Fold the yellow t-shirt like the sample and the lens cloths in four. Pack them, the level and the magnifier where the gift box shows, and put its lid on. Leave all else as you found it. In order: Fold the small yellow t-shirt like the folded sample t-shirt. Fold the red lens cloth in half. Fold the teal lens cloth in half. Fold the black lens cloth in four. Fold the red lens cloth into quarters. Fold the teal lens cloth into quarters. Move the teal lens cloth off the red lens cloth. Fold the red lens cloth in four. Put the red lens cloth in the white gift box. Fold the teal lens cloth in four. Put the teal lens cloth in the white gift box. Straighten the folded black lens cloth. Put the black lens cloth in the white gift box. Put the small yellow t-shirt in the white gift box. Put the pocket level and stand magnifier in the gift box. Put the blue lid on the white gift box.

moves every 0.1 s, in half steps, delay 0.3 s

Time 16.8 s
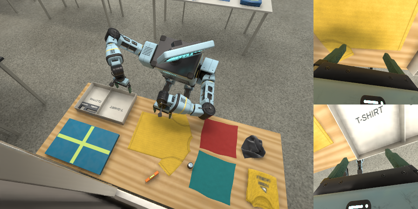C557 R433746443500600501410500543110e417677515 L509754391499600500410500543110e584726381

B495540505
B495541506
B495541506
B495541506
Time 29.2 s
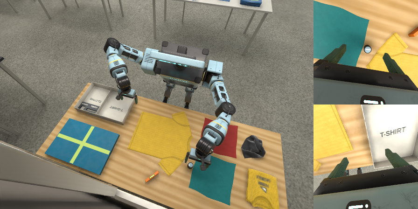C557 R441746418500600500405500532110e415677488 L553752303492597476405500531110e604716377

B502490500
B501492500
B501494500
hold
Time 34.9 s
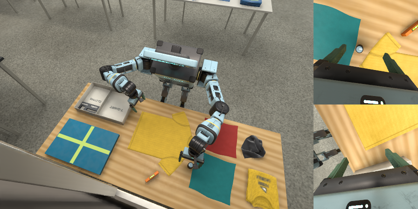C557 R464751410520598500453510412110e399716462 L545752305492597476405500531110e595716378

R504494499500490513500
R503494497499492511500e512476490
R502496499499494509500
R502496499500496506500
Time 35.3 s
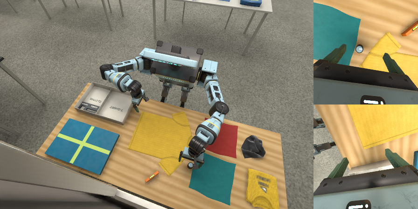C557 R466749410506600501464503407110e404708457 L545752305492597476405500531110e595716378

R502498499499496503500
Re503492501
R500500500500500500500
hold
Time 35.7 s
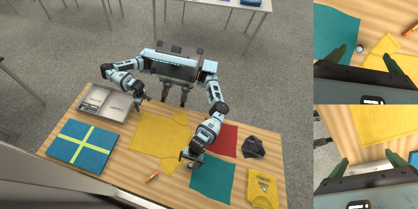C557 R466748409500600500468500405110e405705456 L545752305492597476405500531110e595716378

hold
hold
R500504500500500500497 L499504517500508500497
R500510500500500500492 L499508536501516497492
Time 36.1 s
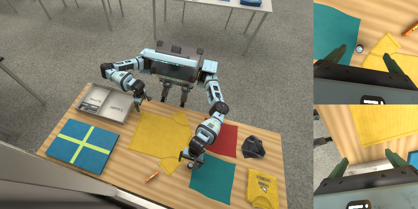C557 R466748409500600500469500405110e405704456 L545752305492597476405500531110e595716378

R500516500 L499514555503524495500
R500520500500500500494 L497518570503530495494e556508505
R500522500 L498518578505534494500
R499520498500500500495 L498518580505534494495
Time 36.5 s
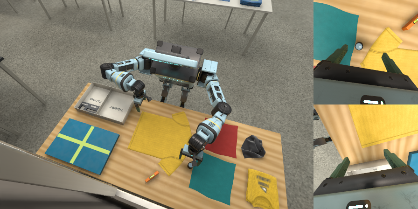C557 R466750409500600500469500405102e405706456 L545753312491597477409502542102e602719378

R499520498 L498520578505534496500
R499522498500500500494 L498520578505534496494
R500522500 L498518578504534494500
R500522500500500500495 L498518578504534494495
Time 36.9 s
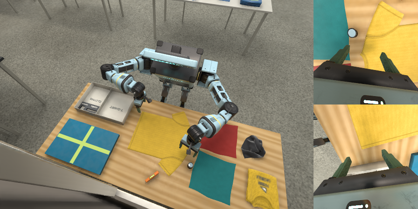C557 R466754409500600500469500405091e405707456 L545757327490598481421504561091e611720380

R499522498 L498518578505534494500e526504509
R499522498500500500494 L497518576505534494494e519502507
R500520500 L497518576504534494500e519506507
R498522501500500500495 L498520578505534494495e512508505
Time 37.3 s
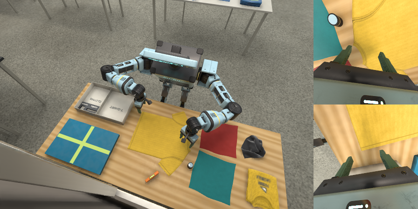C557 R466760409500600500469500405080e404710455 L544762346490599486442506581080e620723382

R499522498 L498520578504534494500e512508505
R499522498500500500494 L499518576504534494494
R500522500 L500518578504534494500
R500520500500500500495 L498518578504534494495
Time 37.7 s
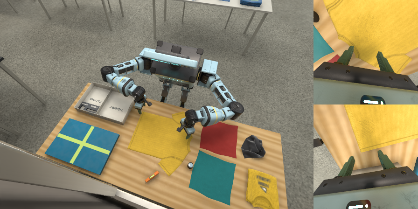C557 R466765409500600500469500405069e404713455 L544766363492599491465506593069e623725383

R499520498 L498518578505534494500
R499522498498500501494 L498518578503534495494
R499522498 L499518576503534495500e492502496
R498522501501500502495 L499518576504534494495
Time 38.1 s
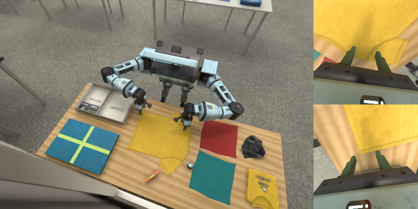C557 R466769409500600500469501405058e404714455 L544770378494600495487505599058e624727384

R500522500e499506498 L499518576505534494500
R499520498500500500497e500500500 L498518574505532494497
R499516498e500502500 L498514559503526497500
R500512500 L499510544503520497500
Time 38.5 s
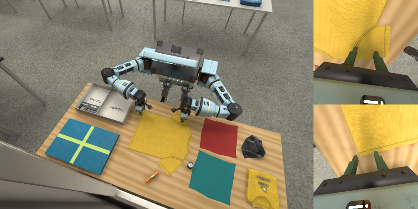C557 R466774408499600500469500405047e404717455 L544774395497600498513503599047e622728383

R500508500 L501506523
L500500506500502500500
R500500500
L500500500
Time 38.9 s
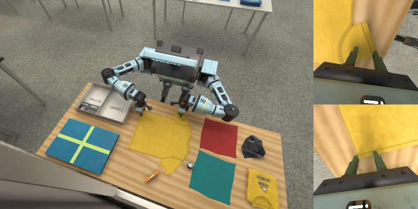C557 R466777408499600500469500405044e404718454 L544777407500600500531500595044e617729381

hold
R500504500 L500506500
R500510500 L500510500
R501516502 L500516500
R501520502 L501520502
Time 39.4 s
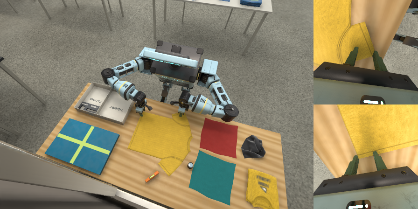C557 R466777408500600500469500405044e404718454 L544777407500600500531500595044e616730381

R501522502500502500500 L501522504
R501522502 L501520502
R501518502499500498500 L500516500
R500512500 L500512500
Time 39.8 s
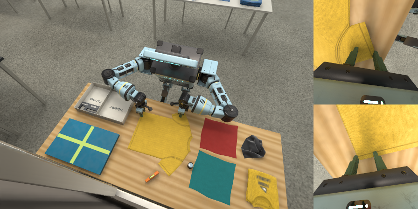C557 R466780408500600500469500405044e404719454 L544780407500600500531500595044e616732381

L500508500502500499500
R500502500
hold
hold
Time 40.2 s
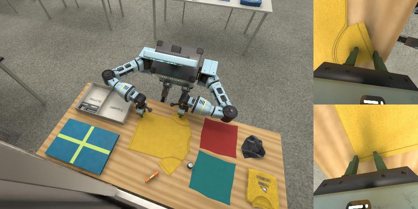C557 R466784409500600500468500405044e403722455 L544783408500600500531500595044e617734382

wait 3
L500506500
R501504497500500500490 L500504500500500500491
R499504496500500500490 L499504498
R499502496502500499492 L499504496500500500490
R498502494 L498504494
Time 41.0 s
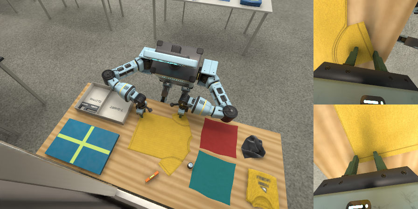C557 R466784409500600500468500405043e404722455 L544783408500600500531500595044e616734382

R498502494500500500494 L498506494500500500495
R498502494 L498506492
R498502494500500500494 L498504492500500500492
R498502492 L498504492
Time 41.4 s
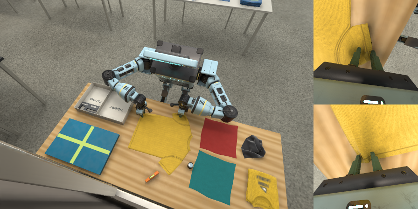C557 R466784408501600500468500405024e404722454 L544783407500600500531500595025e616734382

R498502494500500500493 L498506492500500500494
R498502494 L498506492
R498502492500500500497 L498504494500500500496
R498502492 L498506492
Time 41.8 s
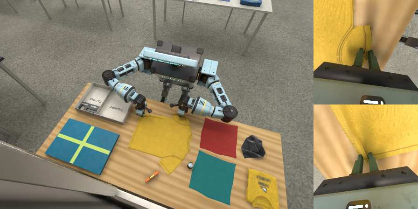C557 R465784407500600500468500405017e404722454 L543783406500600500531500595017e616733382

R498502494500500500495 L498506492500500500495
R498502494 L498506492
R498502492 L498506492
hold
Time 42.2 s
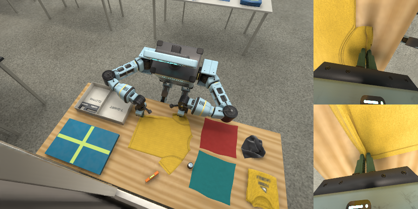C557 R465784406500600500468500405006e404722454 L543783405500600500532500595005e616734382

hold
hold
hold
R499498498504500499500 L498496494502500499500
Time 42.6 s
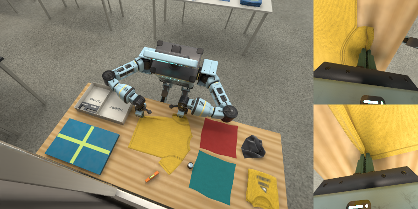C557 R465784405500600500468500405003e404722453 L542783404500600500532500595003e616733382

R499492496508500498500 L497484490504500499500
R499488496508500498500 L496476487506500498500
R499484496508500498500 L497470484508500498500
R498484494510500497500 L496466480508500498500
R498482492510500497500 L492466475508500498500
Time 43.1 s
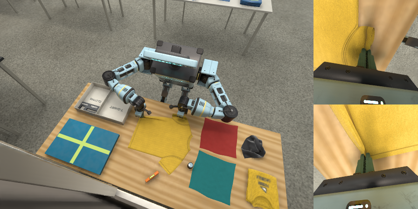C557 R464783404502600503468504405003e405722453 L542781402500600502531498595003e616733381

R497482490510500497500 L491466471510500497500
R497482490511500496500 L491466465510500497500
R496482489513500496500 L489468459510500497500
R496482487513500496500 L488468456510500497500e484480495
